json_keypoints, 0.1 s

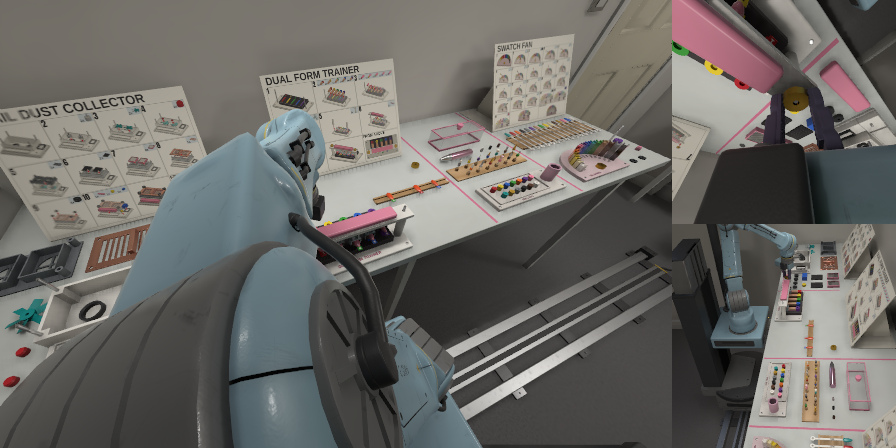R 334 91 115, -1 1 -100, -80 60 1, 24. Base. Camera 12 154 501, 61 -25 -75, -38 -92 0
{"arm": {"points": [334.9, 90.2, 234.8, 351.8, 78.3, 114.6, 316.5, 104.6, 115.1]}, "base": [0.0, 0.0, 0.000]}

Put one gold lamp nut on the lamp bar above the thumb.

{"arm": {"points": [331.5, 86.4, 233.8, 340.0, 72.5, 113.6, 322.8, 102.9, 114.0]}}
